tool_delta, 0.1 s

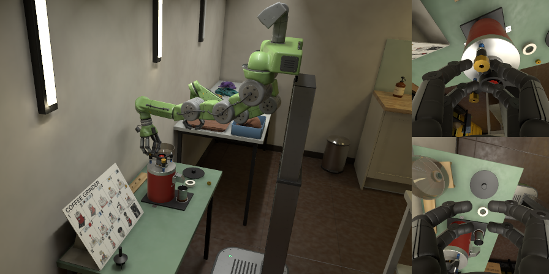R -24 791 1933, 0 100 0, 100 0 -5, 20, tips 19 -18 131, 18 18 130, -18 18 130, -18 -18 130. L -229 817 1641, 22 96 -17, 61 0 80, 26, tips 19 22 147, 18 -20 147, -18 -9 143, -18 10 143. Base. Camera 1811, 3 40 92, 100 -7 0

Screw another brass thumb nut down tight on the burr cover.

R500500500500500500499t500500500i500500500m500500500r500500500 L503508499484500442502t500500500i500499500m500496501r500503501 B500500500
